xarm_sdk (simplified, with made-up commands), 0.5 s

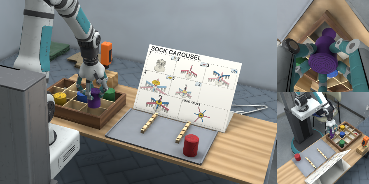R 526 20 472, 20 0 -98, 20 98 4, 49, tips 0 -32 146, 32 -10 146, 20 27 146, -19 26 146, -30 -10 146. Camera -841 -644 1257, 84 29 -46, 35 -93 6
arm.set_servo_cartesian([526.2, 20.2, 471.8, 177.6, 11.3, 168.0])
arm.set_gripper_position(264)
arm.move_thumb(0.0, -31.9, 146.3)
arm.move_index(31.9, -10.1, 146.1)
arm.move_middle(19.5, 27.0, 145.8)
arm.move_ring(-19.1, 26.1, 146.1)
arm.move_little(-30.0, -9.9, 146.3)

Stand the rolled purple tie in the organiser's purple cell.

arm.set_servo_cartesian([527.5, 24.8, 461.6, 177.8, 9.0, 168.9])
arm.set_gripper_position(186)
arm.move_thumb(0.0, -23.8, 143.3)
arm.move_index(20.0, -6.5, 141.8)
arm.move_middle(12.4, 17.8, 141.6)
arm.move_ring(-12.7, 16.2, 142.1)
arm.move_little(-18.2, -5.9, 141.4)
